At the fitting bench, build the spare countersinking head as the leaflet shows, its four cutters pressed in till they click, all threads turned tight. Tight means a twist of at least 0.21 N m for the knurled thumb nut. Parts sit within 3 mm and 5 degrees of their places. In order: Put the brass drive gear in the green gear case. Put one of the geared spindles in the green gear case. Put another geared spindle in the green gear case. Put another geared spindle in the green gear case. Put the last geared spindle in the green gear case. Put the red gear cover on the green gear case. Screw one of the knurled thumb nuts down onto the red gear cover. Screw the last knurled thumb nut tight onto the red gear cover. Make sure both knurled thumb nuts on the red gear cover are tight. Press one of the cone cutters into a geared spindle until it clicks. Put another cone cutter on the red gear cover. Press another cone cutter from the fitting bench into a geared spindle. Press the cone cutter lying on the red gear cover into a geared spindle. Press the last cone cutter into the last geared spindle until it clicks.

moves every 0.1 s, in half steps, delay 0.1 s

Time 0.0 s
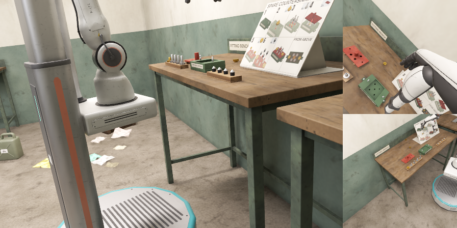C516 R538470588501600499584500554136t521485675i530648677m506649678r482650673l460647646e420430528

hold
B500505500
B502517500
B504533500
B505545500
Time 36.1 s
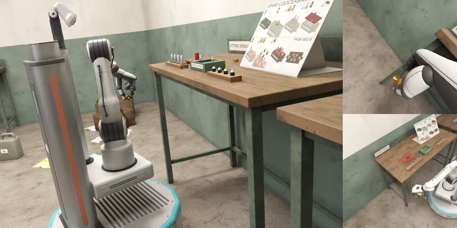C516 R421590699501600500573500568013t522542676i522589678m509564589r486560580l469559572e419509572

R500460500e499460502
R501460498e500458500
R501458498e500458500
R501456498e500458500
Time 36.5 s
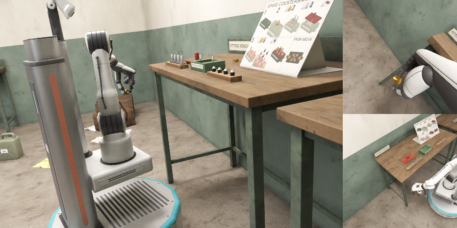C516 R421581699501600499573500568013t522542676i522589678m509564589r486560580l469559572e419500572

R501456498e500458500
R501458498e500458500
R500458497e500460500
R498456499e500460500
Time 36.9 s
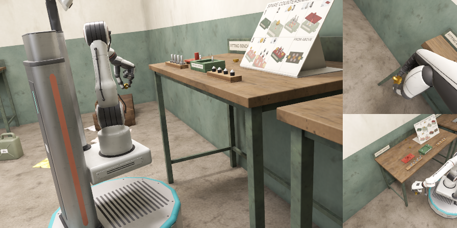C516 R421572699501600499573500568013t522542676i522589678m509564589r486560580l469559572e419491572

R500458500e500460500
R501460498e499460502
R501460498e500460500
R501458498t503518495r499501499e500460500
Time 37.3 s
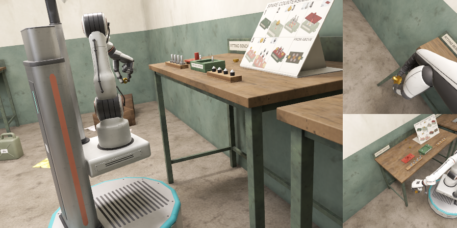C516 R421563699501600499573500568013t522542676i522589678m509564589r486560580l469559572e419483572

R501454498e500458500
R501456498e500458500
R501458498e499460502
R501460498e499460502
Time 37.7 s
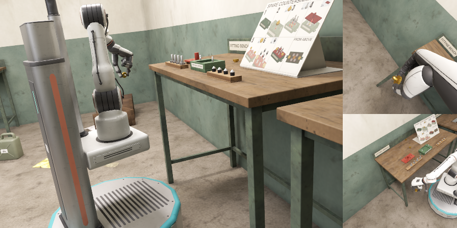C516 R421554699501600500573500568013t523542676i522590678m509564589r485561579l469559572e419474572

R500458500e500460500
R500456500e500460500
R500458497e500460500
R500458497e500458500
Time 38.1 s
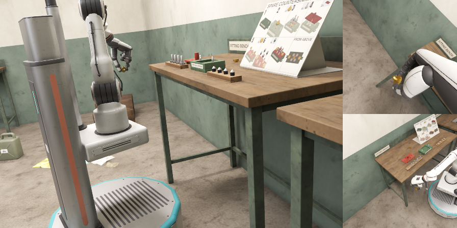C516 R421545700501600500573500568013t523542676i522590678m509564589r485561579l469559572e419465572

R501458498e500458500
R501456498e500460500
R501460498e500460500
R501460498e500460500
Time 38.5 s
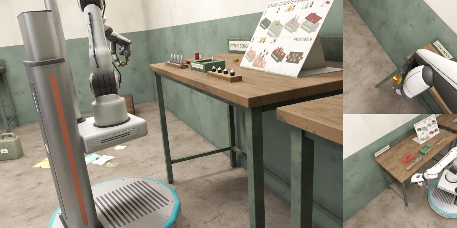C516 R421536699501600500573500568013t523542676i522590678m509564589r485561579l469559572e419456572

R501456498e500460500
R501456498e500460500
R501456498e500460500
R501462498e499460502
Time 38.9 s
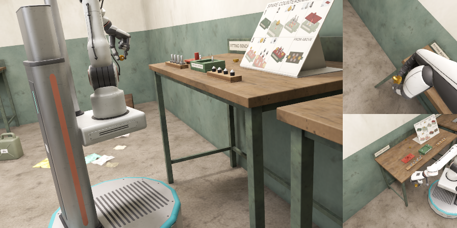C516 R421528699501600500573500568013t523542676i522590678m509564589r485561579l469559572e419447572

R500460497e500460500
R500458497t501517495i502484495r500501500e500458500
R501456498e500458500
R501458498e499458502
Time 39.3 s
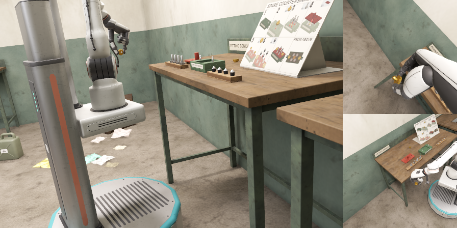C516 R421519699501600500573500568013t523543676i522590678m509564589r485561579l469559572e419438572

R501462498e500458503
R501468498e500460503
R501476498e500470503
R500484497e499482502
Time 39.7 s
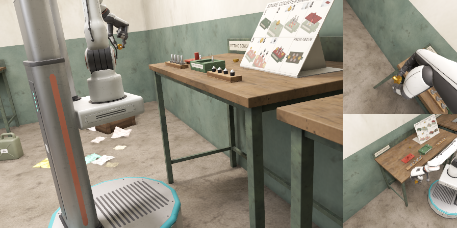C516 R421512700501600500573500568013t523543676i522590678m509564589r486561580l469559572e419430573

R500490497
hold
R501496498
hold
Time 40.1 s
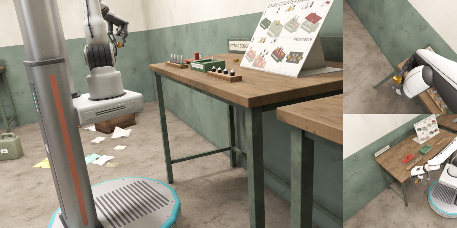C516 R421510700501600500573500568013t523543676i522590678m509564589r486561580l469559572e419429573

hold
Rt500517495
R511498499502500501500
R530498500504500505500
R556500500508498509500
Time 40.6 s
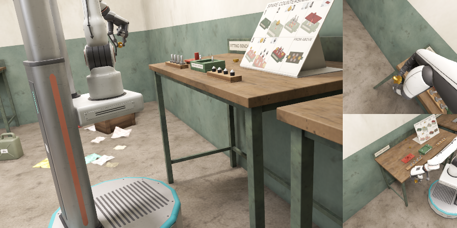C516 R424510700499600500573500568013t522543676i522590678m509564589r486561580l469559572e420429572

R582500502511498511500
R600502504515500514500
R612502506516500515500
R613504504517498513500
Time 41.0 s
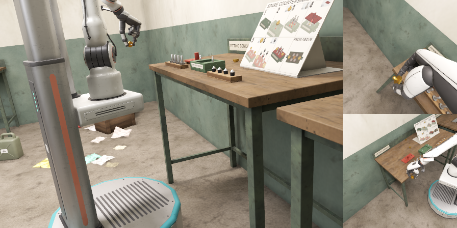C516 R443511702488599509572502569013t522543676i522590678m509564589r486561580l469559572e421429567

R610502504517498513500
R613504504517500513500
R615504505517500513500
R612504506517500513500
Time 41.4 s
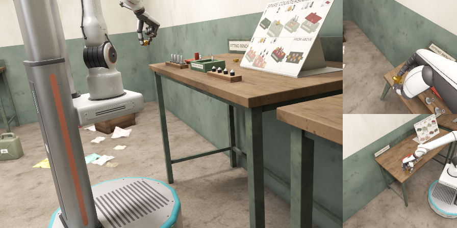C516 R466513704477595520570502571013t522543676i522590678m509564589r486561580l469559572e423429570

R616502506517500513500
R616502506517500513500
R613504504517500513500
R615504505519500515500
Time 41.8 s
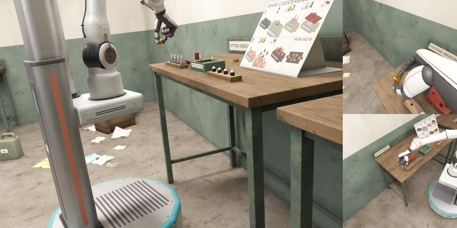C516 R490514706466589530570502572013t522543676i522590678m509564589r486561580l469559572e432431580

R612504506519500515500
R611510507517500513500
R608520508516500512500
R595536508514500511500
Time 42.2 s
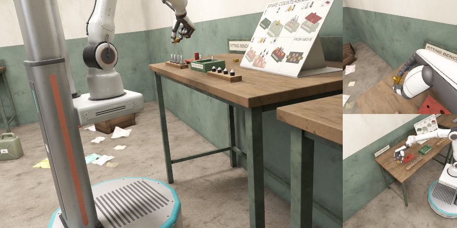C516 R513516708457581539568502573013t522543676i522590678m509564589r486561580l469559572e448437590

R578554507512500507500
R557570508509500505500
R539580508
R525574507
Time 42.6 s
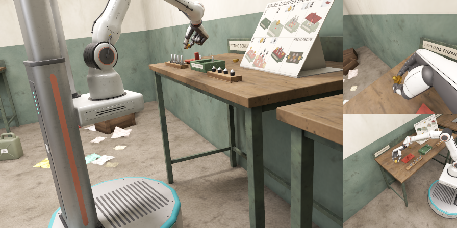C516 R527531710452577543568501574013t521543676i522590678m509564589r486561580l469559572e462446597

R512554504
R506534502
R503516500
hold
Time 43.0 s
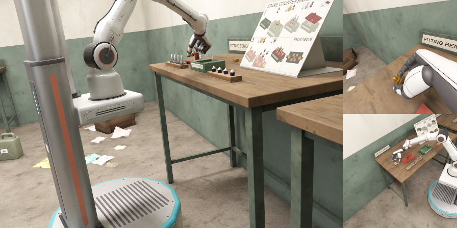C516 R529540711453577543568500573013t521543676i522590678m509564589r486561580l469559572e465449599

R498496499500502500500
R498496499
hold
hold
hold
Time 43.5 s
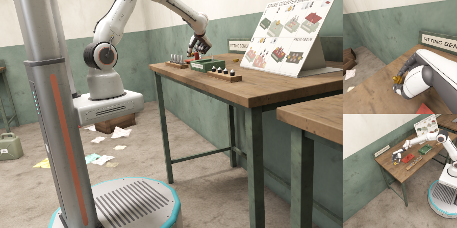C516 R529539711453577544569500573013t521543676i522590678m509564589r486561580l469559572e465449599

R498496496
hold
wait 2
R498508499
R498518499
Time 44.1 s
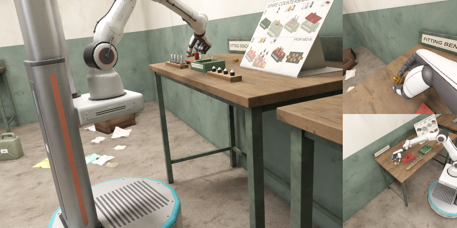C516 R529539711453577544569500573013t521543676i522590678m509564589r486561580l469559572e465449599

R498522499
R498518499
R498510499501500498500
R498502499
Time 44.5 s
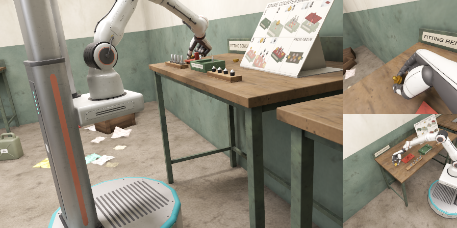C516 R529544711453577544568500573013t521543676i522590678m509564589r486561580l469559572e466450600

hold
hold
Rt500508498i501491498
Rt499500500i500499500
Rt500499500i500501500
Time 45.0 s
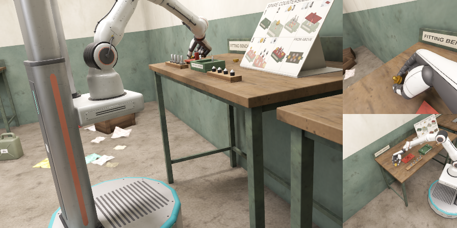C516 R529545711453577544568500573013t521542676i522590678m509564589r486561580l469559572e466450600

Rt500499500i500502500
Rt501499500i500502500
Rt501498500i500502500
Rt501492500i500508500m500499506r500497504l501498504
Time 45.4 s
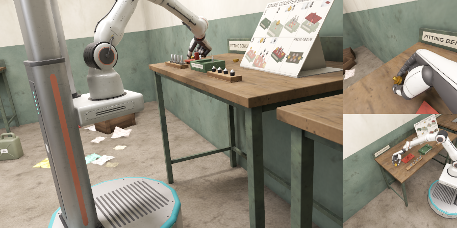C516 R529544711453577544568500573017t521540676i522593678m509564589r486561580l469559572e466450600

Rt500492500r500496505l500498504
Rm500497511r500498509l501498508
Rm499499510r500499505l501498506
Rm499500508r500500503l500500504
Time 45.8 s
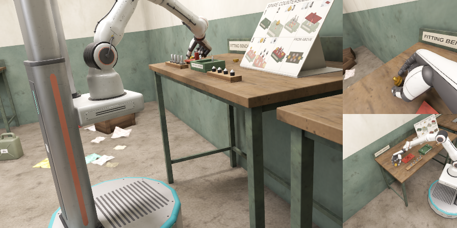C516 R529544711453577544568500573027t521533676i522601678m509561598r486558587l469557579e466450600

Rm500500503r500500503l500500502
Rm500500503r500500503l501500503
Rr500500503l501499503
Rm500501502r500500503
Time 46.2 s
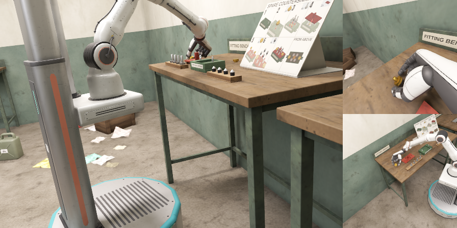C516 R529544711453577544568500573028t521532676i522601678m509561605r486558591l470556583e466450600

hold
R502490494
R510474487
R516464482
R517462481
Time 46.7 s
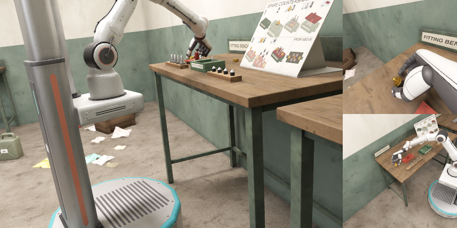C516 R530541710454577544568500573028t521532676i522601678m509562605r486557593l469555584e466449599

R511472486
hold
R500496497
hold
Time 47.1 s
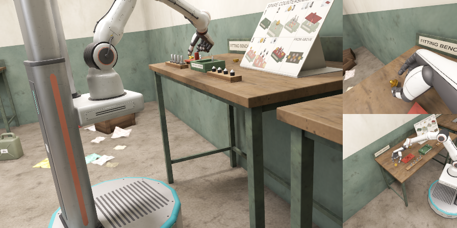C516 R532537708454577544568500573028t521532676i522601678m509562605r486557593l469555584e466448598

hold
R500478497
R500454497
R500424497
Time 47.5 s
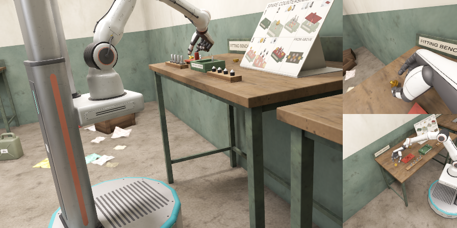C516 R533532708454577544569500573028t521532676i522601678m509562605r486557593l469555584e465447597

R498410499498500499500
R497404500494500495500
R493414502489498489500
R487448507482498481500
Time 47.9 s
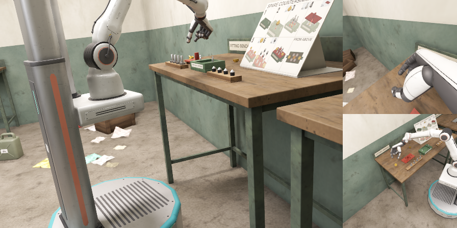C516 R532514708457581541569500573028t521532676i522601678m509562605r486557593l469555584e459443594

R484480511477500474500
R486496512476500472500
R486494512475500470500
R484496511475500470500
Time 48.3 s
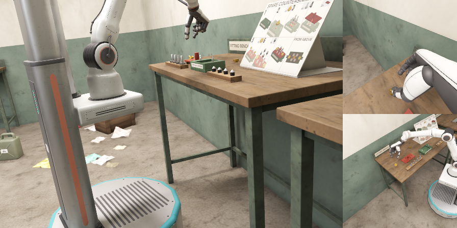C516 R531511710474593525569499573028t521532676i522601678m509562605r486557593l470555584e453440595

R484498511476500472500
R484498511476500472500
R484498511474500472500
R484498511474500472500
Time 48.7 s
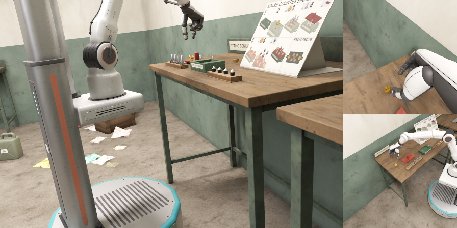C516 R528511712495600508569498573028t521532676i522601678m509562605r486557593l470555584e448440598

R484500511474500472500
R484500511475500470500
R484500511475500470500
R483502509472498471500
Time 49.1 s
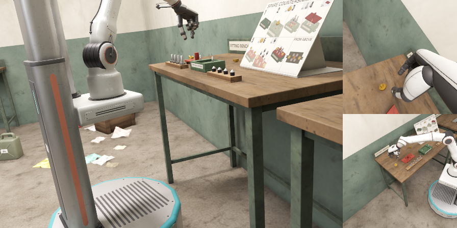C516 R526511714516598490568497573028t521532676i522601678m509562605r486557593l470555584e444441604

R485506509474500472500
R488526509480500477500
R491548505485500483500
R494564501489500491500
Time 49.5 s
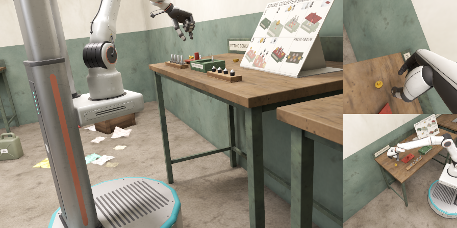C516 R525516715532592475568496573028t521532676i522601678m509562605r486557593l470555584e442444610

R498564496
R498566496
R498562496
R498556496
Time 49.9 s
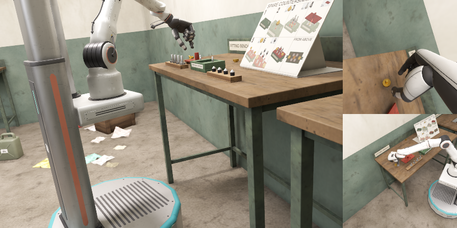C516 R525531715533591473568497573028t521532676i522601678m509562605r486557593l470555584e443446613

R500540497
R500520497
R500504497
hold
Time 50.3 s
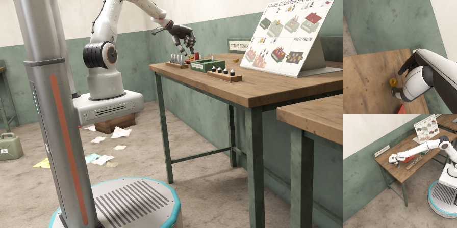C516 R525537715533591473568497574028t521532676i522601678m509562605r486557593l470555584e443447614

hold
R504508495501500498500
R506518492
R509522489
R510520490
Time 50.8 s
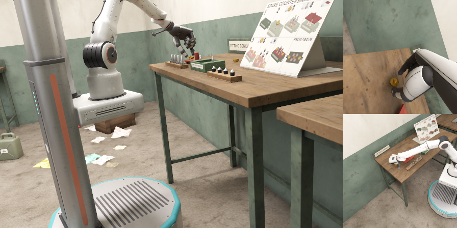C516 R526539715533591474568496573028t521532676i522601678m509562605r486557593l470555584e444447614

R507520491
R506518492
hold
R501500496
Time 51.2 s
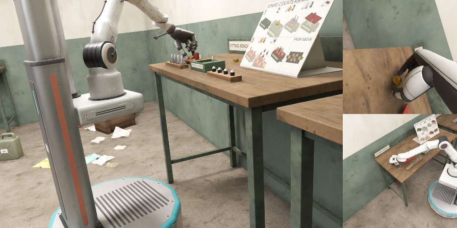C516 R527544713533590474568496574028t521532676i522601678m509562605r486557593l470555584e445448615

R500498497501500498500
hold
hold
Rt501502500i500496499
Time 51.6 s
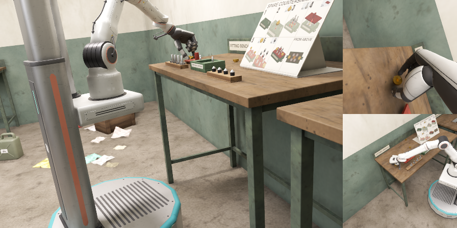C516 R527544713534590474568496574028t521532676i522601678m509562605r486557593l470555584e444448615

Rt500504500i499494499
hold
Rt500504500i500496500
Rt500504500i500497500
Ri500496500
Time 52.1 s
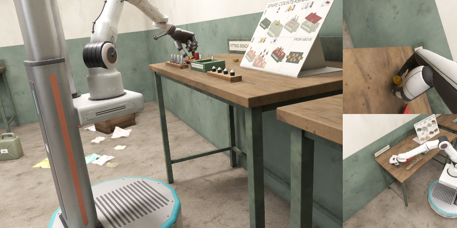C516 R527544713534590474568496574021t521536676i521596678m509562605r486557593l470555584e444448615

Rt501504500i500496500
Rt501504500i500496500
Rt500504500i500496500
Rt500504500i500496500
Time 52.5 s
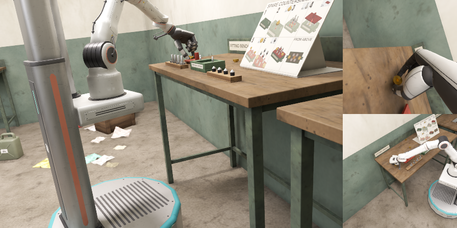C516 R527544713534590474568496574015t521540677i522591678m509562605r486557593l470555584e444448615

Rt500502499i500498499
Rt501509498i501492498m500500497r500500498l501501498
Rt502512497i502489497m500499495r500500496l501501496
Rt501507499i501494499m500499495r500500496
Ri501494498m500500495r500500496l501501496
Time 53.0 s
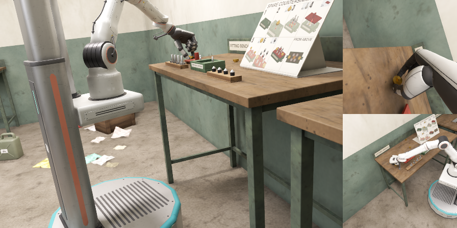C516 R527544713534590474568496574012t521542676i522590678m509561601r486558590l470556581e444448615

Rm500500495r500500496l501501497
Rt501507498m500500496r500501496l501501497
Rm500500496r500501496l500501497
Rm500500496r500501496l500501497
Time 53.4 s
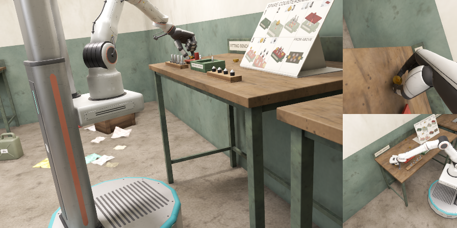C516 R527544713534590474568496574013t521542676i522590677m509562596r486558585l470558577e444448615

R500496497
R500484497m500500496r499501496l500501497
R500470497
R500458497t501508498i501493498m500501497r499502498l500501498
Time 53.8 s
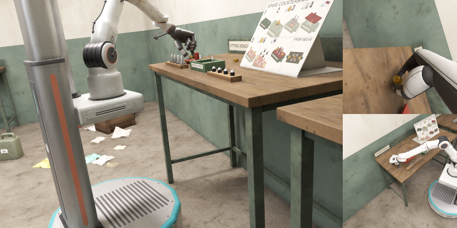C516 R527541713534590474568496574013t521542676i522590677m510562591r486559581l469559573e444447614

R500456497t501507499i500493499m500502498r500502499
R498460499t501509498i501492498r500502499
R498468499t501510498i501490498
R500482497t501512497i502488497
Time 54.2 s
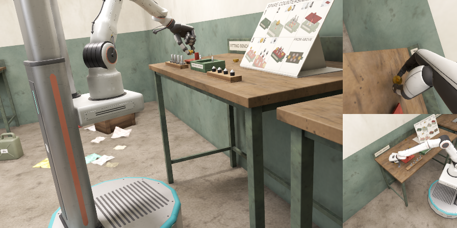C516 R527533713534590474568496574013t522542676i522590678m510564589r486561580l469560572e443445612

Rt501513496i502486496
Rt501515496i502484495
Rt501516496
R500494497
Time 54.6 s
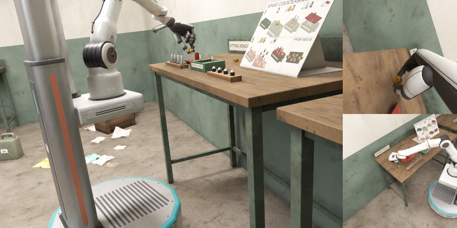C516 R527533713534590474568496573013t522542676i522590678m510564589r486561580l469560572e443445612

R498476499
R498454499
R500426497
R498408493500500503500
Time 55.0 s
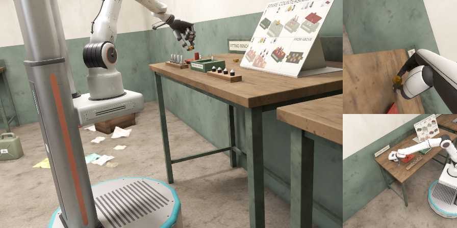C516 R527524713534590474568495574013t522543676i522590678m510564589r486561580l469560572e442444610

R483418479509500512500
R465444463515500519500
R455468450522500524500
R452486448524500528500
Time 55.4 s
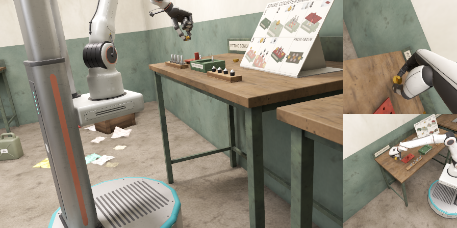C516 R521511707523596484568496573013t522543676i522590678m510564589r486561580l469560572e439437599

R450498444525500530500
R450498444525500530500
R448498442524500531500
R448498442524500531500
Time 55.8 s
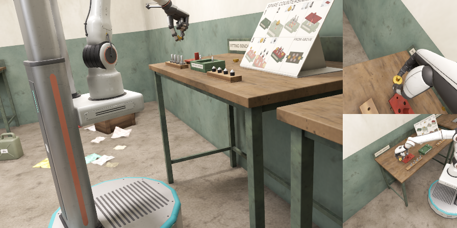C516 R509511697502600502568497573013t522543676i522590678m510564589r486561580l469560572e432431582

R450500444522500530500
R452504445522500530500
R457518451521500529500
R463536459517500523500
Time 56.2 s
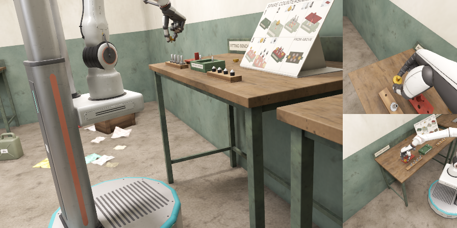C516 R498512687482597519568498573013t522543676i522590678m510564589r486561580l469560572e425429570

R478552476509500515500
R492562491
R500566497500500503500
R500568497
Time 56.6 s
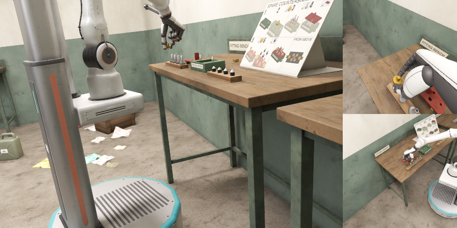C516 R494525684476594523568500573013t522543676i522590678m510564589r486561580l469560572e426429571

R500554497
R500540497
R500522497
R500506497
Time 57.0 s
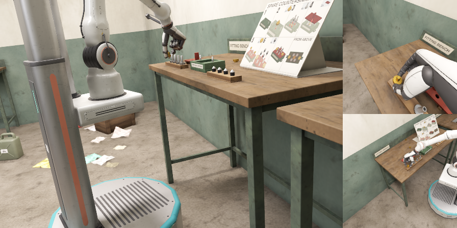C516 R495535684476594523568500573013t522543676i522590678m510564589r486561580l469560572e428429574

hold
hold
R498500499503500502500
R501504498505500504500
R502506497506500505500
